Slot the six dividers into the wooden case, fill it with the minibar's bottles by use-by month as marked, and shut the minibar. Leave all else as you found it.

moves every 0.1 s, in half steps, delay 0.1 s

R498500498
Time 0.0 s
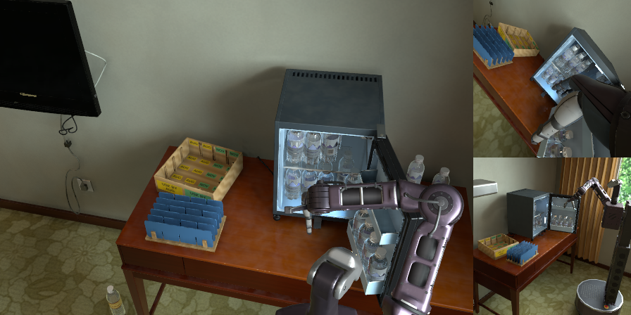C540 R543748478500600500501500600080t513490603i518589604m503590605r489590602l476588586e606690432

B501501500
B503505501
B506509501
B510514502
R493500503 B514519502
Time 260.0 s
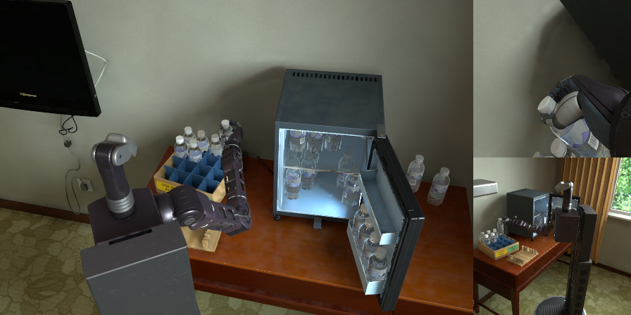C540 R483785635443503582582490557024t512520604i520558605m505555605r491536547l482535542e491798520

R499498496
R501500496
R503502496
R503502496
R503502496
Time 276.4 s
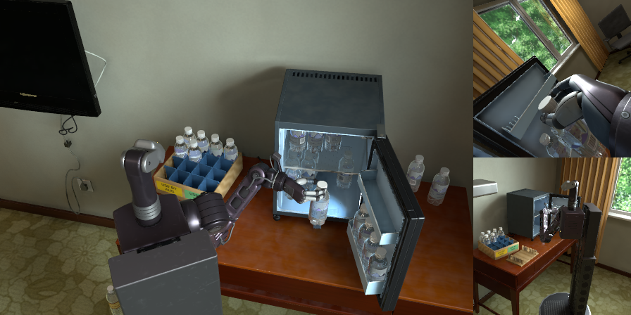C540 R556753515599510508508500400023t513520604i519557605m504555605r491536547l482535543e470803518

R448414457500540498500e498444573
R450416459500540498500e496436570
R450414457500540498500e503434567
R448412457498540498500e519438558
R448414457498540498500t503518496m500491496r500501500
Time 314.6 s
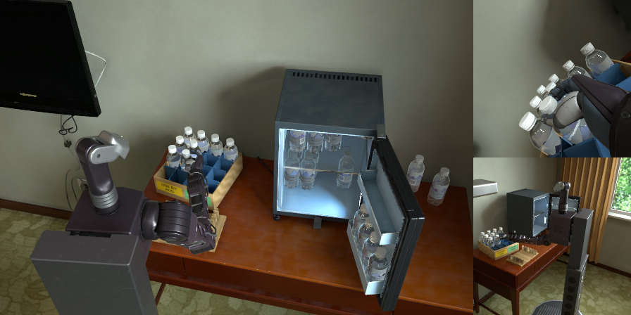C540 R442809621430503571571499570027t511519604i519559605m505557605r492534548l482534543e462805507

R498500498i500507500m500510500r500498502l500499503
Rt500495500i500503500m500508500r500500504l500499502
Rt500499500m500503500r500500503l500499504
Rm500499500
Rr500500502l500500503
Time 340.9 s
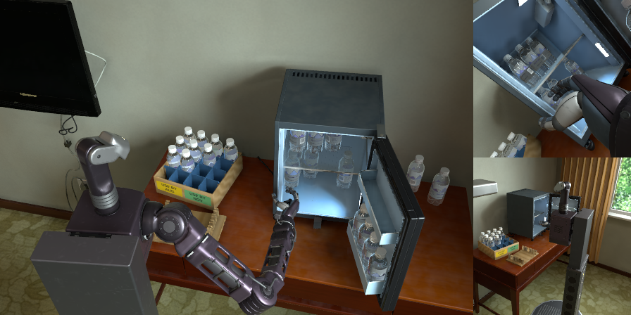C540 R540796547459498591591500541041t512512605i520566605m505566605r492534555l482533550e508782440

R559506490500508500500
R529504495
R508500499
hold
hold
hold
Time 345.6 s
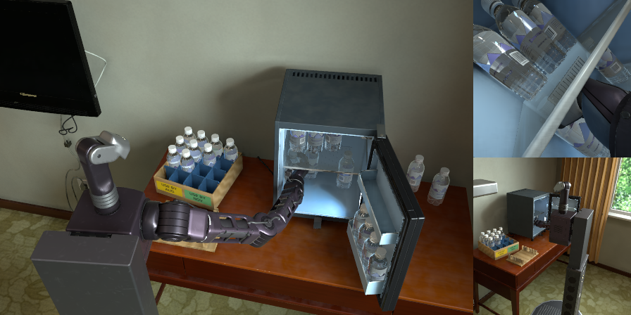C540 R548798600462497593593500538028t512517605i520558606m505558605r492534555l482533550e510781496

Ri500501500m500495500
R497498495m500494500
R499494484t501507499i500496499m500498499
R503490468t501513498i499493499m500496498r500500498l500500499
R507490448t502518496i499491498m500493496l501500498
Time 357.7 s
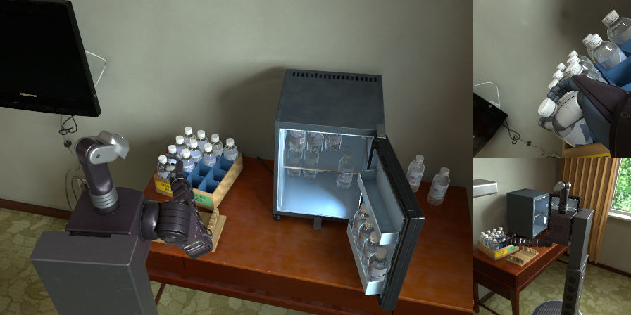C540 R420809613418496558558502582043t512511604i520566605m505567605r491534549l482534545e460807505

Rr500500502l500500503
Rr500500502
R503494496l500500501
R509486493r500500502l500500501
R514476488r500500502
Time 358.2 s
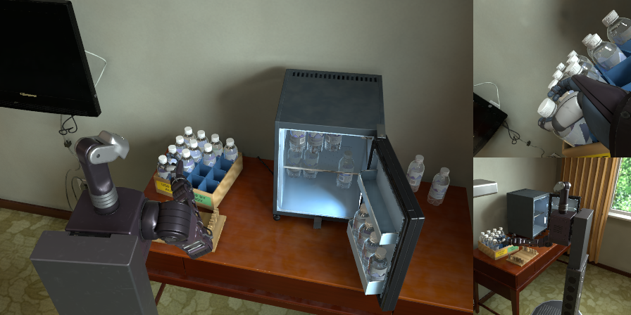C540 R421809613418497558558502582042t513512604i520566605m506567605r491534553l481534548e461807504

R517466485
R526452480r500500502
R537434472500502500500r500500501
R554432458502506498500e576492470
R570446445503510494500e571496451
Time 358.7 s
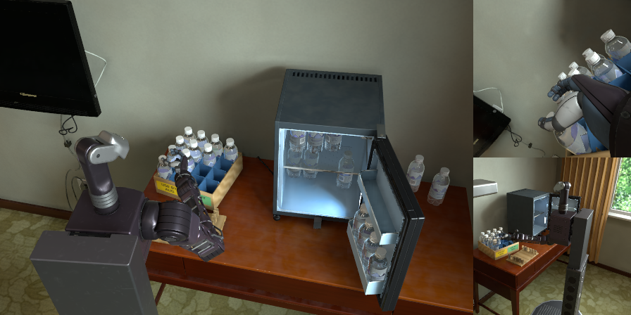C540 R429796607419497559559502581042t513512604i520566605m506567605r491534555l481534549e475806500

R579460438505514493500e559500437
R586466437505516493500e550500431
R586470437505518495500e547498429
R588470438505518493500
R586470437505518493500
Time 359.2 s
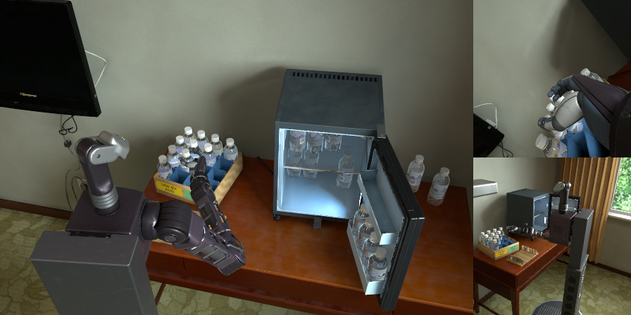C540 R453786590429500570570495571042t513512604i520566605m506567605r491534555l481534549e490804482

R586470437505518493500
R588470438505518493500
R587472440505518493500
R587472440505518493500e529474426
R587472440505518493500
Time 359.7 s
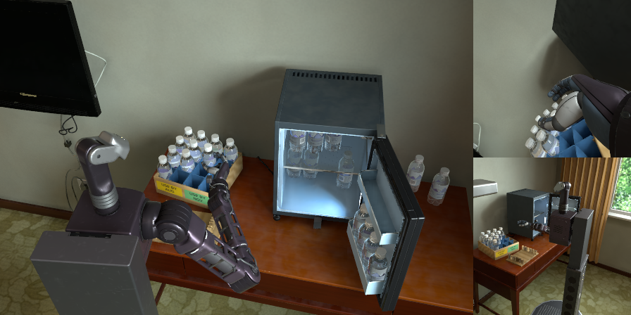C540 R476779574441501580580488559042t513512604i520566605m506567605r491534555l481534549e499799463

R588470438505518493500
R588470438505520493500
R587470440505516493500
R589468442506510491500
R592466447506506491500
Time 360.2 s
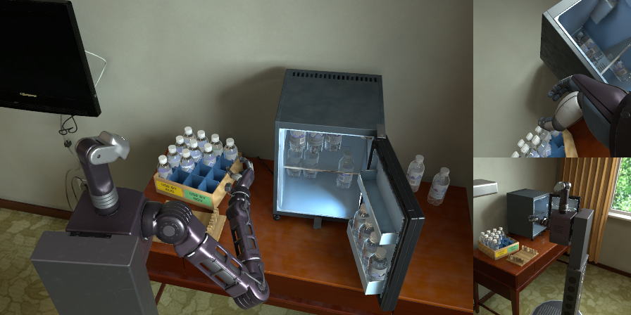C540 R499771559452502587586480548042t513512604i520566605m506567605r491534555l481534549e503790445

R597466455506504491500
R601466466506506491500
R604468475506510491500
R605468481506514491500
R607468481505516493500
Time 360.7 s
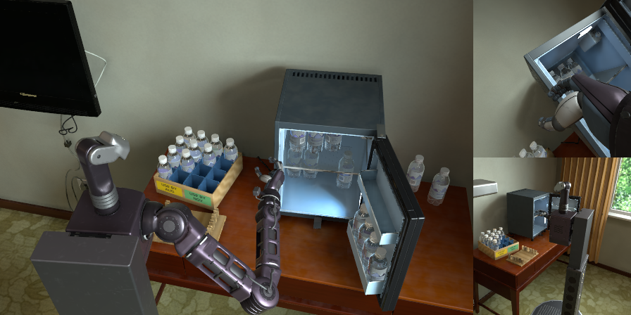C540 R523763550456502590586471542042t513512604i520566605m506567605r491534555l481534549e509780438

R607468481505516493500
R602470483505516493500
R602470483505516493500
R600470484505516493500
R586474486505514493500e516492525
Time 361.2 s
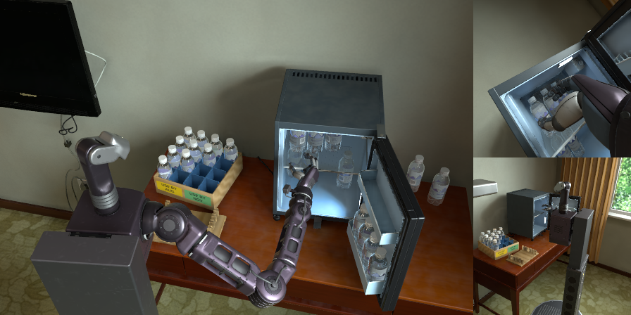C540 R554754545470500595589463528042t513512604i520566605m506567605r491534555l481534549e514774440

R565480489503510494500e512496522
R541488495503508496500
R516494499
R502498500500502500500
hold
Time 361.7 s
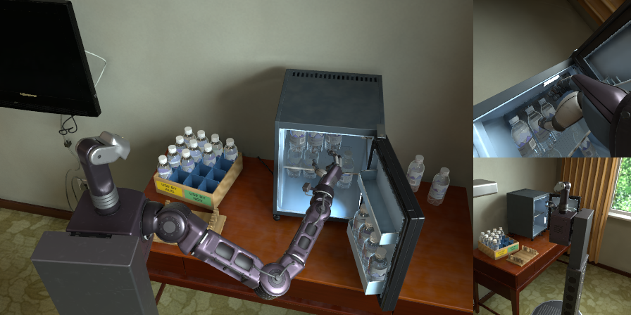C540 R564751544475499597589460523042t513512604i520566605m506567605r491534555l481534549e516773444

hold
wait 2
R497500504
hold
R497500504
hold
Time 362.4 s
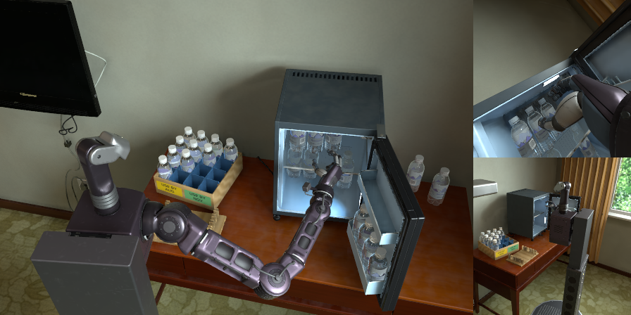C540 R564752544475499597589460523042t513512604i520566605m506567605r491534555l481534549e516773444

hold
hold
R480498513498506502500
R467498525495514503500
R476498549495512503500
R497498568498506502500
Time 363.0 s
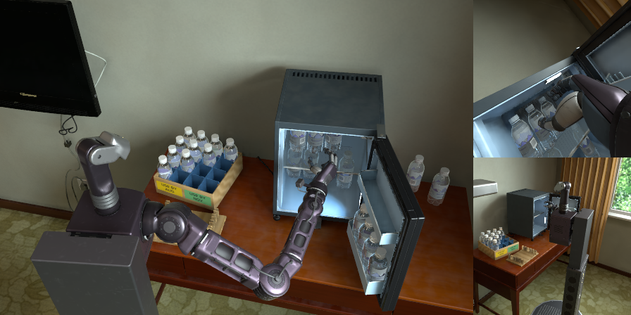C540 R560751551481500598591463518042t513512604i520566605m506567605r491534555l481534549e516775446

R511498581
R515500582
R515500582
R515500580
R515498578
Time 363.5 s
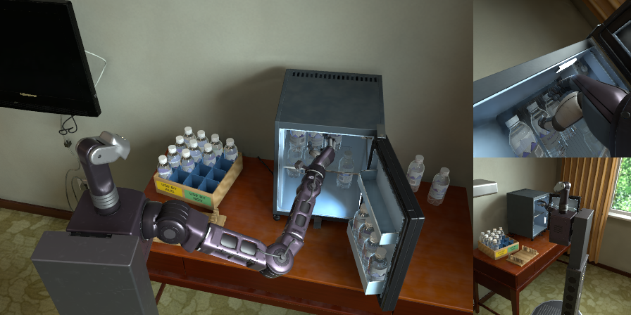C540 R564752572482500598591463517042t513512604i520566605m506567605r491534555l481534549e520775466

R515498578
R515500578
R515500578
R509498568
R502498559
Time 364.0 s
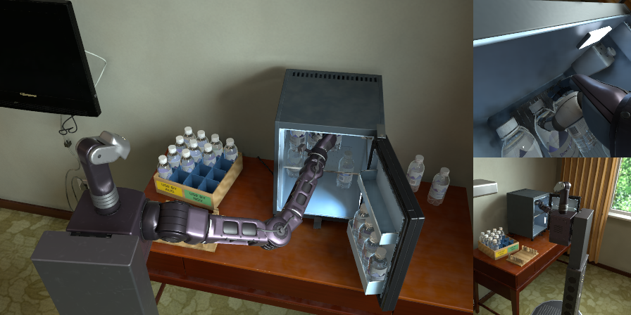C540 R568752590481500598591463517042t513512604i520566605m506567605r491534555l481534549e519771488

R496498548
R491498539
R494498521
R497500508
Rt499501500
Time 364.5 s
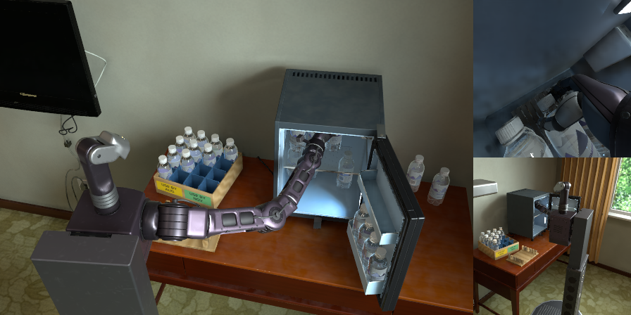C540 R567752598482501598591463517042t513512604i520566605m506567605r491534555l481534549e517769497

hold
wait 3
R499498496
hold
Rt498501500
hold
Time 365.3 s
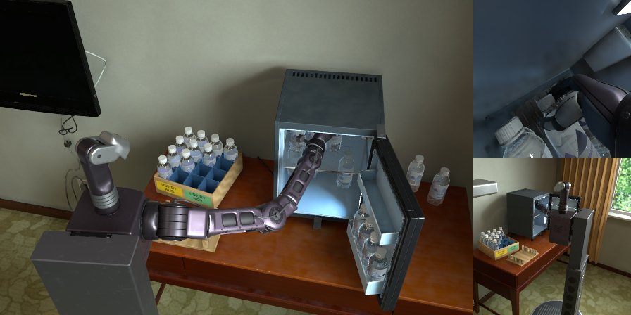C540 R567752598482501598591463517041t513512604i520566605m506567605r491534555l481534549e517769497

hold
Rt499505500i500495500m500495500l501499501
Rt500505500
Rt500505500i500495500m500495500
Rt499505500i500501500m500495500
Rt499505500m500495500
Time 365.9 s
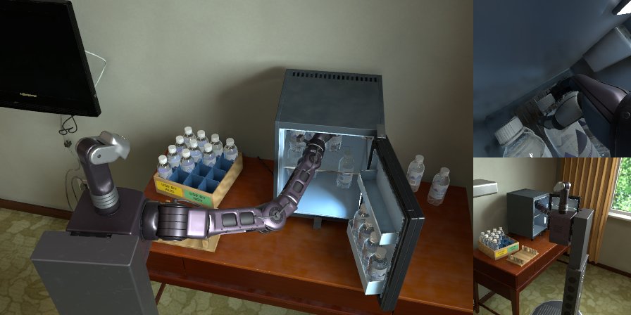C540 R567752598482501598591463517034t514515605i520564605m506559605r491534555l482533550e517769497

Rt499506500m500495500
Rt499506500m500495500
Rt499507500m500500499
Rt499508499m500500499
Rt499508499
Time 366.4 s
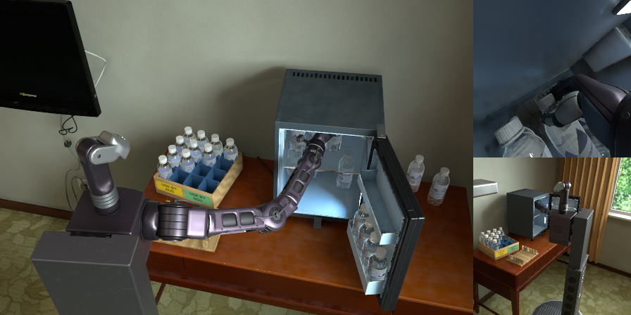C540 R568752598482501598591463517029t514520605i520566605m505558605r491534555l482533550e517769497

Rt498507499
Rt498507499
Rm500499500
Rt498507499
Ri500499500
Rt498507499m500499500
Rt498507499i500499500
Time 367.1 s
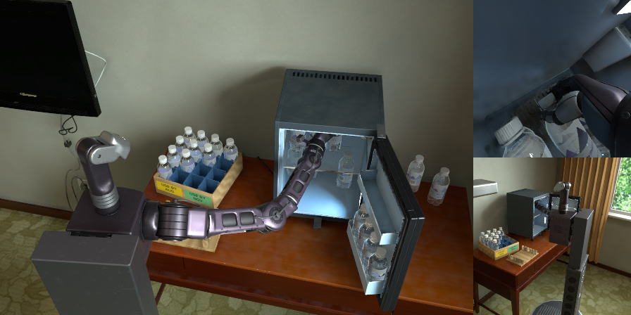C540 R568752598482501598591463517026t515524605i520567605m505559606r491534555l482533550e517769497

Rt498507499
Rt498507499i500499500
Rt498508499i500499500
Ri500499500
Rt498508499i500499500
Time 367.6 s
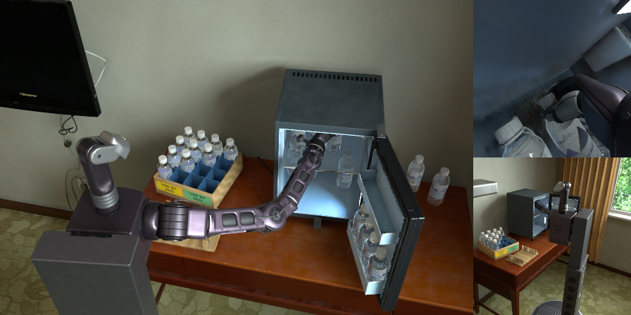C540 R568752598482501598591463517024t515527606i520568606m505559606r491534555l482533550e517769497

R496496497t498507498i500497500m500497499
Rt499514495i499493499m500493497r500500498l500500499
Rt500520492i499489499m500489496l500500498
Rt500521491i499489498m500489496r500500497l501500498
R495494491l501500498
R494490477t499519492r500500498l501500498
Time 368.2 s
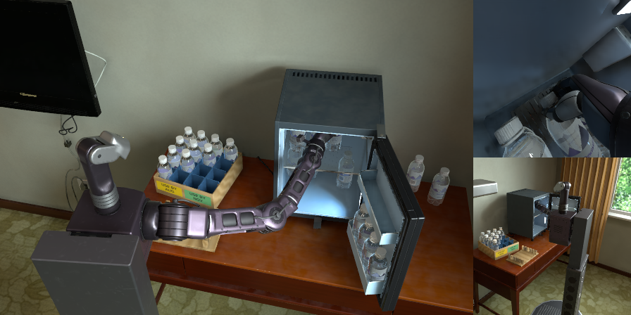C540 R567752598482501598591463517020t515530605i519566605m505558605r492534553l482533548e517769496

R491488458i500491499r500500498l500500498
R488490441500500500500
R487492433t501520492i500492499r500500498l500500498
R485492431
R484494428t503520492r500501498l500501498
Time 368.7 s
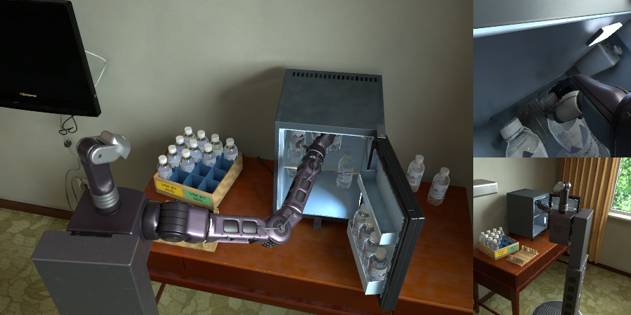C540 R566750584482501598592464517019t512529605i520565605m505558605r492533550l482533545e520772480

R483496422
R482496416500500500500
R483494410498500500500t504520492r500501499l500501499
R484494414490500500500
R484494424481500503500
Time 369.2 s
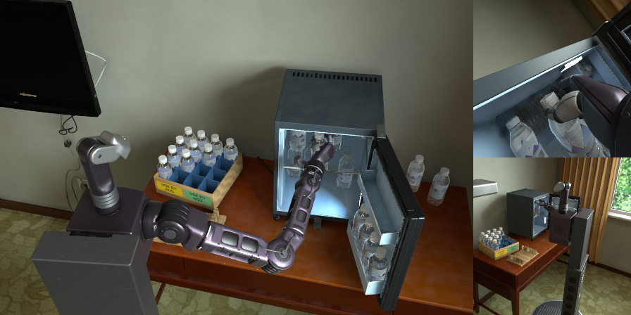C540 R562750562483504598592465517019t513530604i520565605m505557605r492535548l482535543e520771456

R485490435475500506500
R487486443473502506500r500501499
R488482449473506506500e500420441
R494462454475514506500t503517493e495448459
R501436456479522507500e494480477
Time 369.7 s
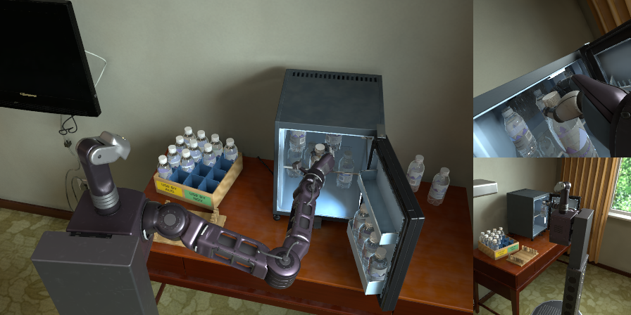C540 R560747547487526596595474519015t514532604i520563605m505557605r492536547l482535543e521752439

R508414467485530504500e501504504
R512404478494534501500e511514532
R516398487498536500500e518510550
R518398489500538498500e522494561
R518396489502538498500t504515494m500490496e524476565
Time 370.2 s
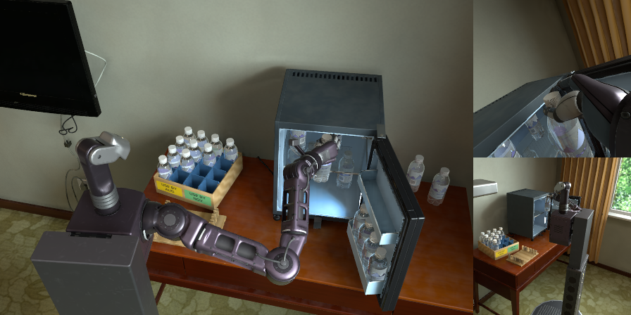C540 R565724541515533593597477493014t514533603i520562605m505557605r492536547l482535543e524753447

R516400489502538498500e522454561
R514412490502532498500
R511434494500526500500
R507458495500516500500
R500478498500508498500
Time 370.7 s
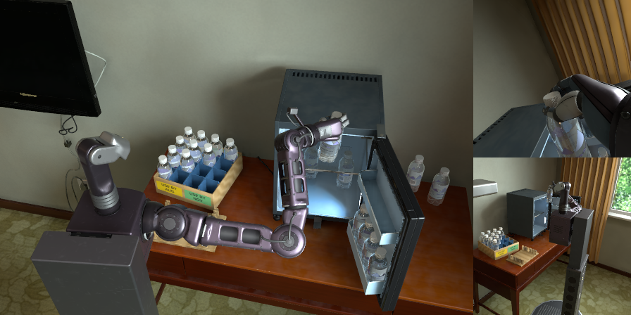C540 R569706539536533587593477470013t515533604i520562605m506556604r492536547l482535543e528743458

R498492498
hold
hold
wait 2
R496498501
hold
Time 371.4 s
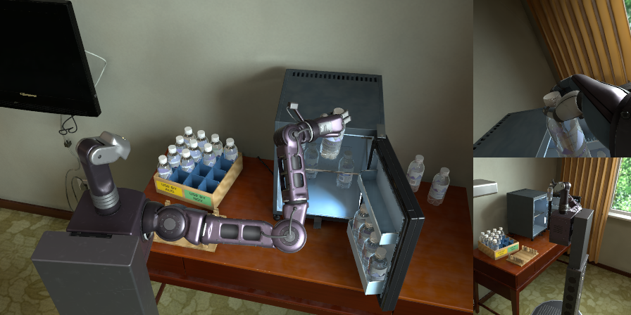C540 R569704539538532587592476468013t515533604i520562605m506556604r492536547l482535543e528743458

hold
R494500501500498500500
R479516503500492500500
R463534504500482498500
R446554507501472496500
R436570509501466496500
R427578510499462496500e475556441
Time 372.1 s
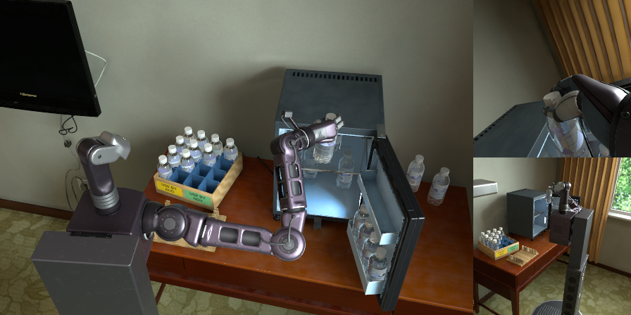C540 R561713540526531592595475482013t515533604i520562605m506555604r492536547l482535543e525751451

R425580510499460496500t502514494e472552440
R423582509501460496500e469548444
R423582511501460494500e468546450
R425580512499460494500e467550458
R427582514499460496500e467550468
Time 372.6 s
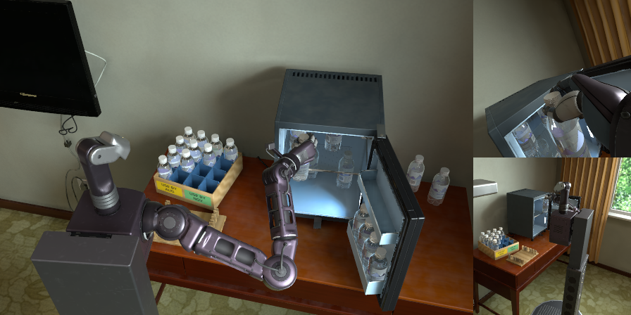C540 R539737543492531595594470518013t515533603i520561604m506555604r492536547l482535543e518764438

R426578520499460496500e475532478
R424578530501462494500e484520487
R426572542501468494500
R428566555499472496500
R432556568499478496500t501513495
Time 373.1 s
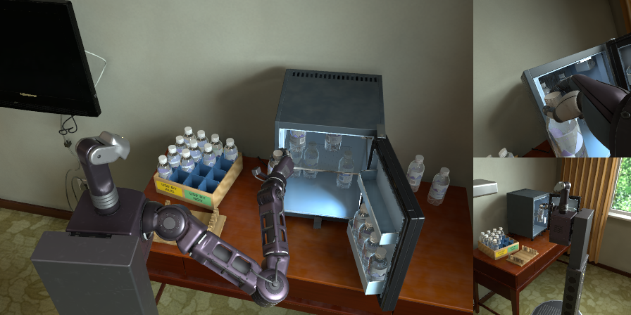C540 R520756552465531588583466545012t515533603i520561604m506555604r492536547l482535543e514772439

R434550578499482496500
R439542587499488496500
R442538592499490496500
R444536592499492496500
R444534592499492496500
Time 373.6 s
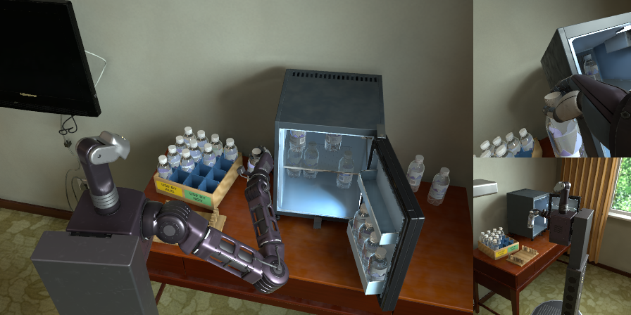C540 R504768574456532584576464554012t515533603i520561604m505554604r492536547l482535543e515782461

R444534592501492496500
R442534592501492496500
R442534592499494496500m499493498
R442534592499494496500
R444532592501492496500
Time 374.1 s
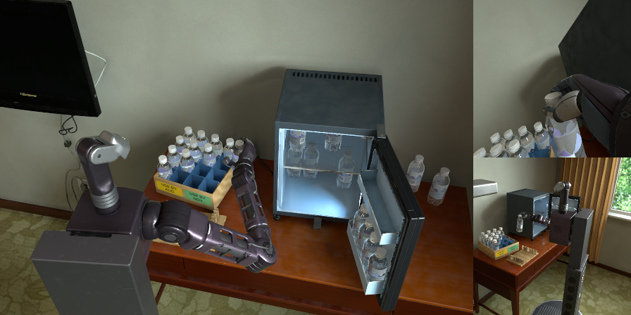C540 R490777597451534581571462559012t515533603i520561604m505554604r492536547l482535543e505792485

R447530586501494496500e458508582
R453526577501496496500
R458520566
R464516557
R470512546
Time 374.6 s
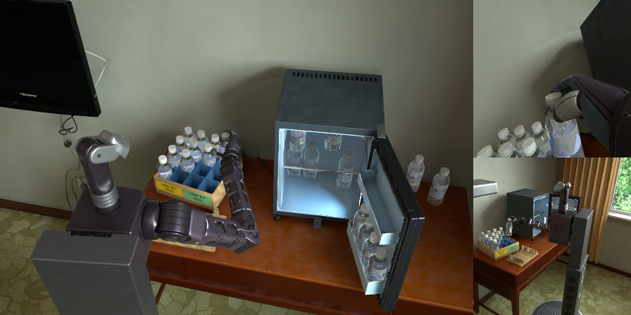C540 R479784615449534579568460561012t515533603i520561604m505554604r492536547l482535543e494794503

R478510537
R481506527t501512496
R487502514
hold
hold
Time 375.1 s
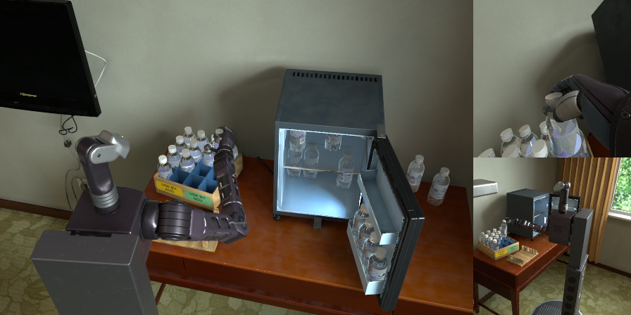C540 R474787623449534579568460561012t515533604i520561604m505554604r492536547l482535543e488794509

hold
hold
hold
hold
R499496496
